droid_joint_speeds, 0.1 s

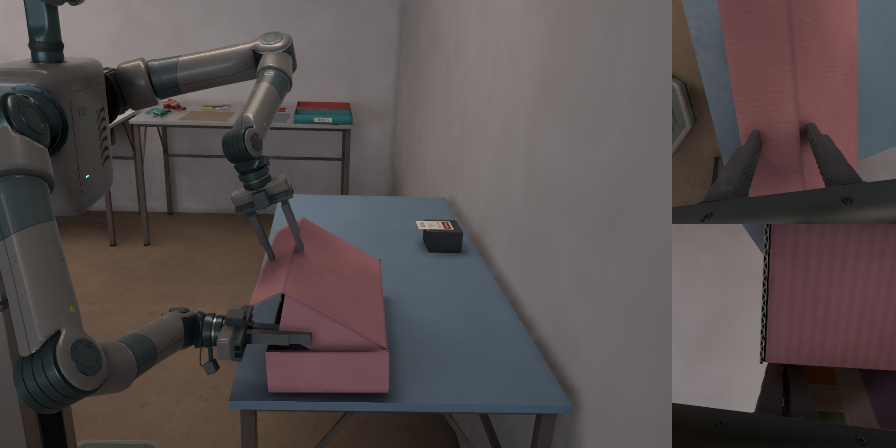R joints 29 42 -84 114 -58 -80 108, 591 -216 129, 100 -7 -1, 7 99 8, 4. L joints 105 11 -119 120 69 -68 25, 535 3 223, 35 0 -94, 94 0 35, 60. Torso joints 818. Base. Camera 620 -1260 752, 2 94 -34, 100 -1 3

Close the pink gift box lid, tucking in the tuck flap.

[0.00, 0.00, 0.00, 0.00, 0.00, 0.00, 0.00, 0.96, 0.00, 0.00, 0.00, 0.00, 0.00, 0.00, 0.00, 0.53, 0.000, 0.000, 0.000, 0.00]
